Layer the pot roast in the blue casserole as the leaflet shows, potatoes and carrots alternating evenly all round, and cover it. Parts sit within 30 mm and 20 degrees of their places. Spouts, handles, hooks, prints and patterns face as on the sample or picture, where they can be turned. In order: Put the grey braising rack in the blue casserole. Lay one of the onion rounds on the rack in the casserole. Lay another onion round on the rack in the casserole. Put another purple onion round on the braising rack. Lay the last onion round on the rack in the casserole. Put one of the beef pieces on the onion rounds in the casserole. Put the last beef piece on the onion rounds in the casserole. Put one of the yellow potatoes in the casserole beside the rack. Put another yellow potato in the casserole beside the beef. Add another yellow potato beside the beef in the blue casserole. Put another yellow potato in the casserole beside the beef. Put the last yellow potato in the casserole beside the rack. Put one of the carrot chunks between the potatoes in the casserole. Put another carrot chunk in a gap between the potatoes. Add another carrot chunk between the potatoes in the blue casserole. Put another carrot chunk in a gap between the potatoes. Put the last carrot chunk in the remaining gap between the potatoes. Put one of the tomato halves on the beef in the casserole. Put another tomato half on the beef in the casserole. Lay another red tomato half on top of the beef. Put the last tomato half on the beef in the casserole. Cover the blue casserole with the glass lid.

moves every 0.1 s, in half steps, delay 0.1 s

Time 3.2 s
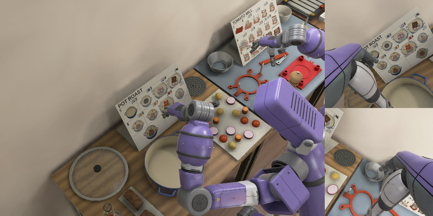C554 R612786529500600500433500574096t515488623i521606624m504606625r487607622e692779514 L515780437500600500567500426096t515512623i521394624m504394625r487393622e524775357

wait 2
Ri501500500r500489501
Ri502500500m501500500r500458494
Ri502500500m502500500r502437467
Rm502500500r503450448
Rr502478458
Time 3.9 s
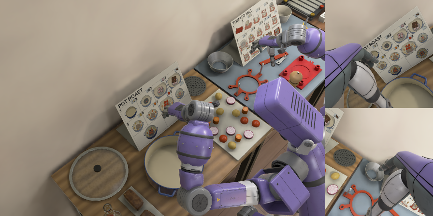C554 R612786529500600500433500574096t515488623i523605624m505606625r488562613e692779514 L515780437500600500567500426096t515512623i521394624m504394625r487393622e524775357

Rr501496480
Rr500499493
Rr500500495
Rr500501496
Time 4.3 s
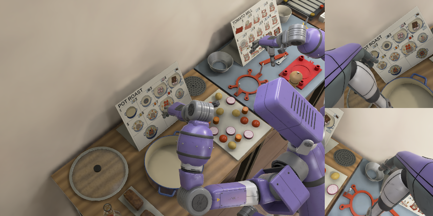C554 R612786529500600500433500574096t515488623i523606624m506606625r490539571e692779514 L515780437500600500567500426096t515512623i521394624m504394625r487393622e524775357

Li501500500r500511501
Li502500500m501500500r500542494
Li502500500m502500500r502563467
Lr503550448
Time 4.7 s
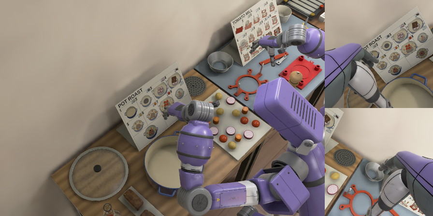C554 R612786529500600500433500574096t515488623i523606624m506606625r490540566e692779514 L515780437500600500567500426096t515512623i522395624m504394625r487410622e524775357

Lr503523456
Lr501504479
Lr500500492
hold
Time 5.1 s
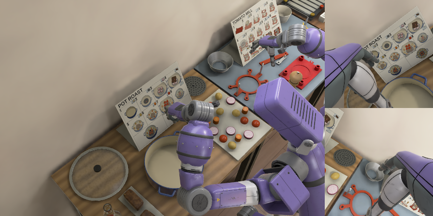C554 R612786529500600500433500574096t515488623i523606624m506606625r490540566e692779514 L515780437500600500567500426096t515512623i523394624m506394625r490461570e524775357

R500494500 L500494500
R500480498e489498504 L502480498e492504517
R502464498e482494506 L502464498e487500530
R500452500e481480504 L500454500e491488531
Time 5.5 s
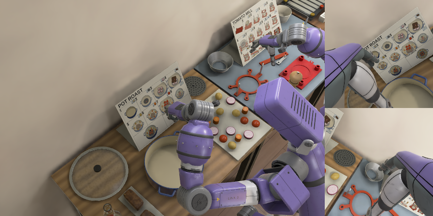C554 R612784529500600500433500574096t515488623i523606624m506606625r490540566e691778514 L516778437500600500567500426096t515512623i523394624m506394625r490460567e524775359

R500456500500500500500e483476502 L500456500e496482526
R500462500e487478501 L500462500e498484520
R500468500e492478500 L500468500e499484516
R500470500e496476499 L498470500e499482512
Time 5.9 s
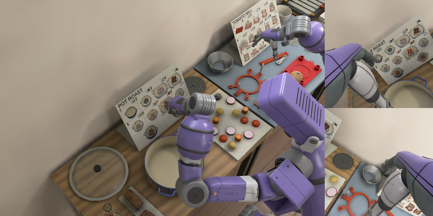C554 R612776528500600500433500574096t515488623i523606624m506606625r490540566e687774515 L516769436500600500567500426096t515512623i523394624m506394625r490460567e523772365

R500466500e494472499 L500466500e499478514
R500462500e492468498 L500460500e500476518
R498464500e492472498 L500464502e500478520
R498472502e492478500 L500472502e500486520
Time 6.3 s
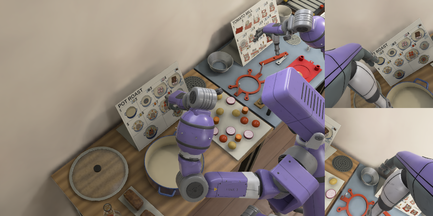C554 R612767528500600500433500574096t515488623i523606624m506606625r490540566e686768515 L516761436500600500567500426096t515512623i523394624m506394625r490460567e523767368

R498482502e498482500 L500484502e499490512
R500496502e500494500 L498496502
hold
hold
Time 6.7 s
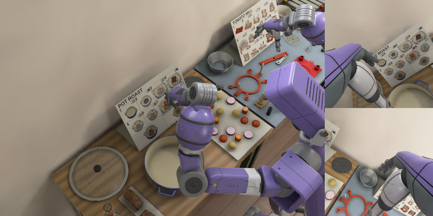C554 R612763529500600500433500574096t515488623i523606624m506606625r490540566e685764514 L515757437500600500567500426096t515512623i523394624m506394625r490460567e523765371

hold
hold
B500501500
B501504502
B501508504
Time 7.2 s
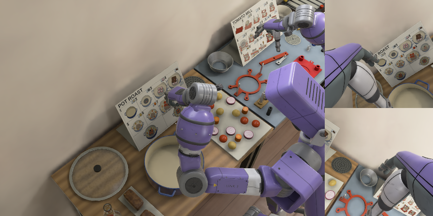C554 R612763529500600500433500574096t515488623i523606624m506606625r490540566e685765514 L515757437500600500567500426096t515512623i523394624m506394625r490460567e522765371

B502513506
B502517507
B503521509
B504525511
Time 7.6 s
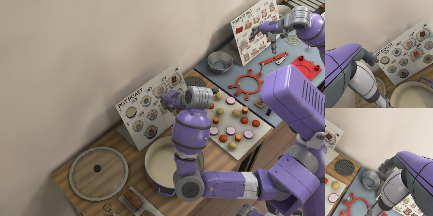C554 R607763526500600500432500573096t515488623i523606624m506606625r490540566e679765512 L511757433500600500568500427096t515512623i523394624m506394625r490460567e519765366

B504528512
B504531513
B504533515
B505536516
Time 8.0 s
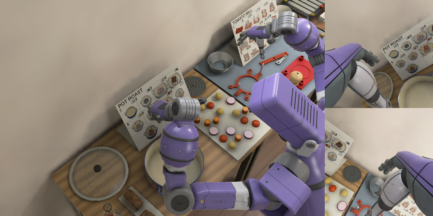C554 R591763517500600500429500571096t515488623i523606624m506606625r490540566e665765506 L499757420500600500571500429096t515512623i523394624m506394625r490460567e510765354

B505537516
B505538517
B505538517
B505537516
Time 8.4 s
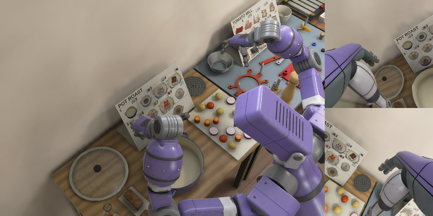C554 R572763505500600500426500567096t515488623i523606624m506606625r490540566e646765498 L485757403500600500574500433096t515512623i523394624m506394625r490460567e499765338

B505537516
B505536516
B505534515
B504532514
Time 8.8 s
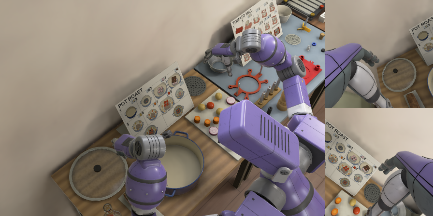C554 R553763491500600500423500563096t515488623i523606624m506606625r490540566e627765488 L471757386500600500577500437096t515512623i523394624m506394625r490460567e488765322

B504529513
R502500500 B504525511
B503521509
B502518508
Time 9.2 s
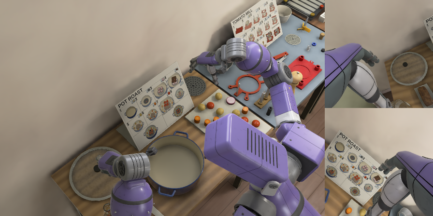C554 R539763480500600500420500560096t515488623i523606624m506606625r490540566e613765480 L461757372500600500580500440096t515512623i523394624m506394625r490460567e480765308

B502513506
B501508504
B501504502
hold
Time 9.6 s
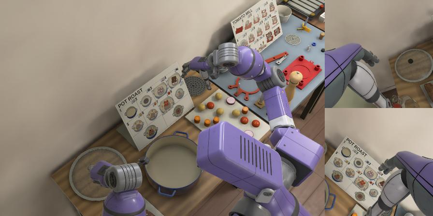C554 R532763475500600500419500559096t515488623i523606624m506606625r490540566e606765476 L456757365500600500581500441096t515512623i523394624m506394625r490460567e477765302

hold
hold
hold
hold
R498500500
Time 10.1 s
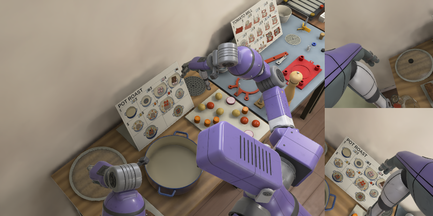C554 R532763475500600500419500559096t515488623i523606624m506606625r490540566e606765476 L456757365500600500581500441096t515512623i523394624m506394625r490460567e477765301

R495504495496500501500
R491508486489500504500
R485512476480500508500e503508503
R477516466473500511500e506508501
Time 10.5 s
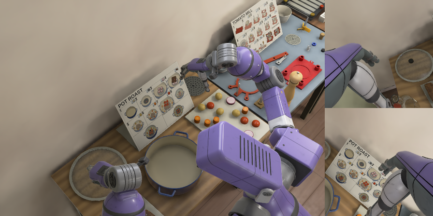C554 R530764472498600495419501559096t515488623i523606624m506606625r490540566e605765476 L456757365500600500581500441096t515512623i523394624m506394625r490460567e477765301

R472520457465502511500e508508502
R470520449454502513500e506514501
R468518438444506512500e508516502
R468512430436508513500e506520501
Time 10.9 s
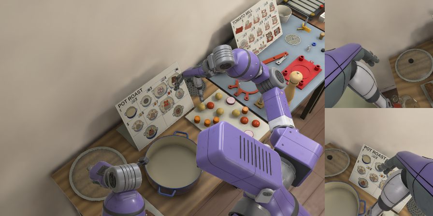C554 R524768461489593466419512558096t515488623i523606624m506606625r490540566e606767476 L456757365500600500581500441096t515512623i523394624m506394625r490460567e477765301

R471504424426512509500e508524502
R472496422415516504500e506526501
R471482424402520499500e512522501
R474466433393524493500e512524501
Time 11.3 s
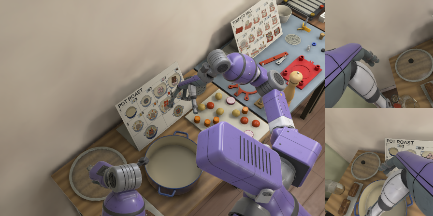C554 R518768445481567428423535553096t515488623i523606624m506606625r490540566e607772476 L456757365500600500581500441096t515512623i523394624m506394625r490460567e477765302

R474452449385528485500e510526500
R470440469374530479500e515526499
R466432499369532472500e513520499
R463432529363530464500e511520498
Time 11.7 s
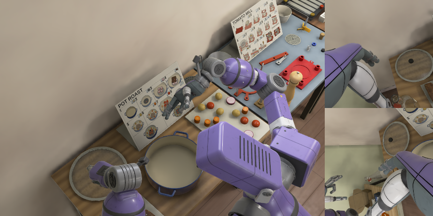C554 R510753433462483409439579511096t515488623i523606624m506606625r490540566e610777476 L456757365500600500581500441096t515512623i523394624m506394625r490460567e477765302

R459438559358530459500e509522498
R457450587354528456500e509518498
R455470611346526454500
R458494626346524454500
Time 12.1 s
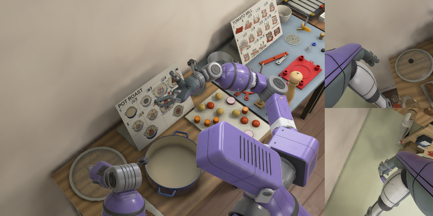C554 R500739450432431473459566437096t515488623i523606624m506606625r490540566e612781476 L456757365500600500581500441096t515512623i523394624m506394625r490460567e477765301

R465522632347522459500
R473548631346522463500
R481574627344522466500
R493594609349522471500
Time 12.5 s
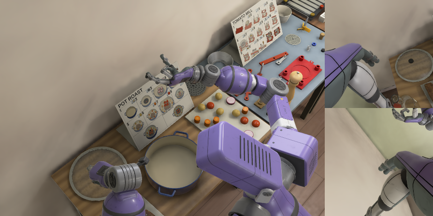C554 R492747481418472549454482413096t515488623i523606624m506606625r490540566e614783475 L456757365500600500581500441096t515512623i523394624m506394625r490460567e477765301

R502614593352526476500e509510498
R514626577358532477500
R526628559367538479500
R536628541380542480500e509508498
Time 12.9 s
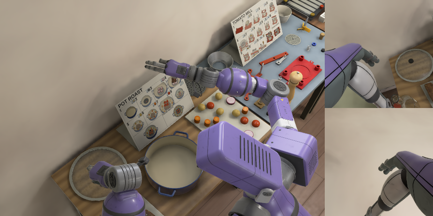C554 R494775500431549554433428480096t515488623i523606624m506606625r490540566e615785475 L456757365500600500581500441096t515512623i523394624m506394625r490460567e477765301

R545622526396544477500e506500499
R553606518415546475500e508496500
R559592509435544471500
R564576506451540471500
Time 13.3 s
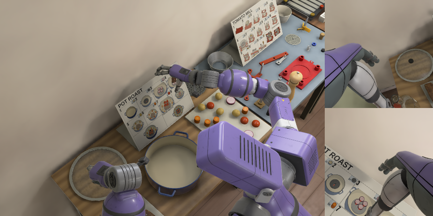C554 R505801504456587521429452551096t515488623i523606624m506606625r490540566e617786475 L456757365500600500581500441096t515512623i523394624m506394625r490460567e477765301

R569564505464534470500
R568550507474528468500
R562538505482524469500
R558528505488520473500
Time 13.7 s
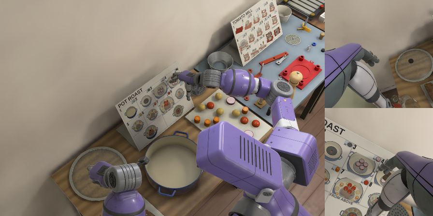C554 R521814504480598505438483576096t515488623i523606624m506606625r490540566e620786475 L456757365500600500581500441096t515512623i523394624m506394625r490460567e477765301

R551520503493514476500
R543516501496512481500
R533510501497508485500
R522506501496506489500
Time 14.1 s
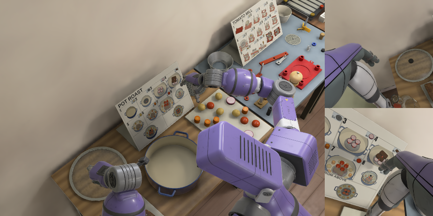C554 R532819505496600501445497583096t515488623i523606624m506606625r490540566e621784474 L456757365500600500581500441096t515512623i523394624m506394625r490460567e477765301

R514504501497504493500
hold
hold
hold
R501504523t500505501i500491501m500494500
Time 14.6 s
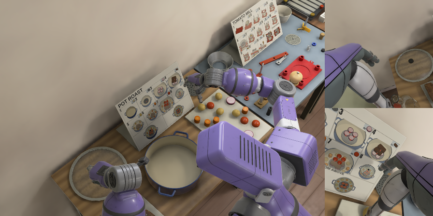C554 R534820505500600500447500585096t515488623i523606624m506606625r490540566e622784474 L456757365500600500581500441096t515512623i523394624m506394625r490460567e477765301

R504512548t500511501i500486501m500489500
R506520569t500511501i500486500m500488500
R506524583t500513500i501489500m500488500
R505528589502500500500t500512500i501488500m500488500
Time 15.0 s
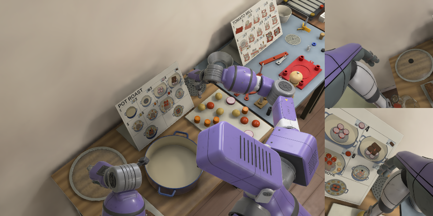C554 R535822514500600500447500585081t515498624i523592625m506596625r490540566e621785474 L456757365500600500581500441096t515512623i523394624m506394625r490460567e477765301

R507530592t500512500i500487500m500488500
R509534592t500513500i500488500m500488500
R507538590t500511500i500488500m500488500
R506546583t500510500i500490500m500488500
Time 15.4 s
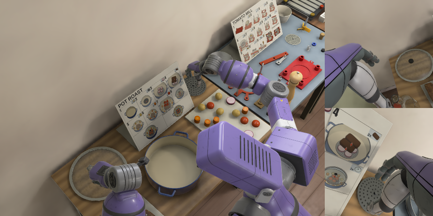C554 R537828533500600500447500585051t515512624i524577625m506581625r490540566e614787475 L456757365500600500581500441096t515512623i523394624m506394625r490460567e477765301

R506550575t500509500i500495500m500489500
R503548550t500508500i500497500m500495500
R500542527t500503500m500497500
R501526513t500499500i500499500
